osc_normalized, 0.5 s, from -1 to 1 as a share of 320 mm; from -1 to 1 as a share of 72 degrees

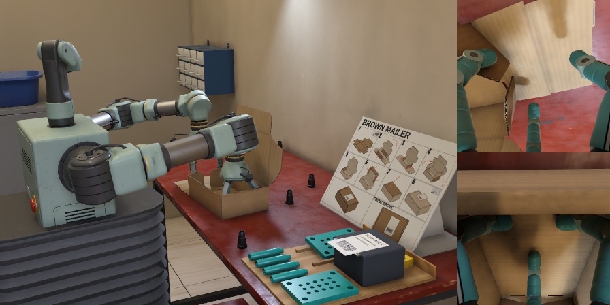R 528 51 7, 1 0 -100, -86 51 -1, 56, tips 0 -36 137, 32 18 136, -31 18 137. L 527 295 54, 0 -6 -100, -21 98 -6, 96, tips 0 55 147, 50 -28 146, -48 -28 146. Base. Camera -209 -1326 604, 44 86 -26, 88 -47 -3

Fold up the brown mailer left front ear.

[0.000, 0.000, 0.000, 0.000, 0.000, 0.000, 0.20, 0.000, 0.003, -0.003, -0.001, -0.001, 0.003, 0.000, 0.000, 0.000, -0.004, -0.166, 0.005, 0.025, -0.004, -0.122, -0.37, 0.000, 0.000, 0.000, -0.004, 0.001, 0.001, 0.000, 0.000, 0.000, 0.000, 0.000, 0.000]
